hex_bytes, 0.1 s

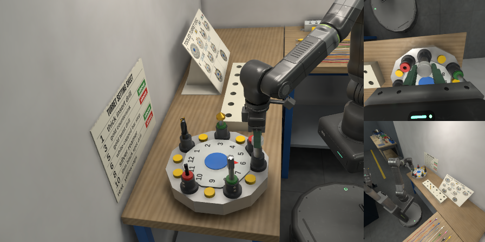R 139 708 805, 0 100 0, -23 0 -97, 35. Base. Camera 895, -8 60 80, 99 13 0

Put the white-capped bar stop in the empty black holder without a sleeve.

7F9800861800800800D13800800800
